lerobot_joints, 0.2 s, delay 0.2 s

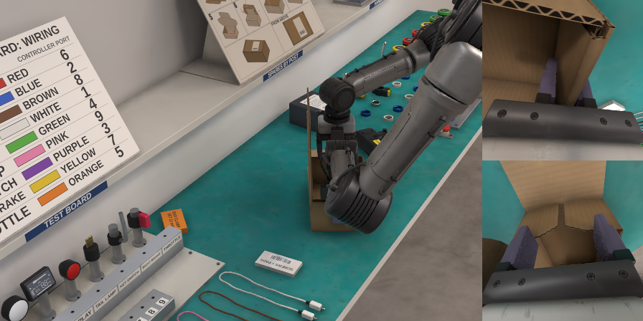R joints 27 38 -61 96 42 -79 -61, 416 -215 898, 0 0 -100, -94 -35 0, 76. L joints 28 13 -79 85 31 -80 92, 340 -2 846, 0 0 -100, -35 94 0, 18. Torso joints 569. Base. Camera -33 1323 1816, 37 -78 -51, -91 -40 -5
{"right_j1.pos": 26.9, "right_j2.pos": 37.6, "right_j3.pos": -61.2, "right_j4.pos": 95.5, "right_j5.pos": 42.3, "right_j6.pos": -79.2, "right_j7.pos": -61.0, "right_grip.pos": 80, "left_j1.pos": 28.2, "left_j2.pos": 13.5, "left_j3.pos": -78.7, "left_j4.pos": 85.2, "left_j5.pos": 30.7, "left_j6.pos": -79.6, "left_j7.pos": 91.8, "left_grip.pos": 19, "t1.pos": 569.4, "forward.pos": 0.0, "left.pos": 0.0, "turn_left.pos": 0.0}

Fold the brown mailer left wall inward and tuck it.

{"right_j1.pos": 25.9, "right_j2.pos": 37.7, "right_j3.pos": -61.7, "right_j4.pos": 95.2, "right_j5.pos": 41.3, "right_j6.pos": -78.0, "right_j7.pos": -60.8, "right_grip.pos": 81, "left_j1.pos": 27.6, "left_j2.pos": 13.6, "left_j3.pos": -78.9, "left_j4.pos": 85.4, "left_j5.pos": 30.3, "left_j6.pos": -79.4, "left_j7.pos": 92.1, "left_grip.pos": 8, "t1.pos": 568.7, "forward.pos": 0.0, "left.pos": 0.0, "turn_left.pos": 0.0}
